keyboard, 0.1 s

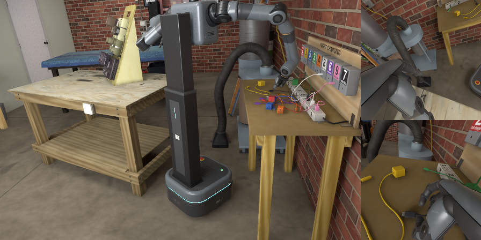R 612 548 1734, -36 90 24, 54 -1 84, 11, tips 18 27 107, 26 66 109, 6 44 75, -13 40 67. L -137 277 2243, -14 98 -16, -93 -18 -31, 71, tips 17 13 122, 29 -104 124, 6 -44 75, -13 -40 67. Base. Camera 1438, -3 39 92, 100 8 0

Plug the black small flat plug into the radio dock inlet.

R> a1 f6 w2 i2
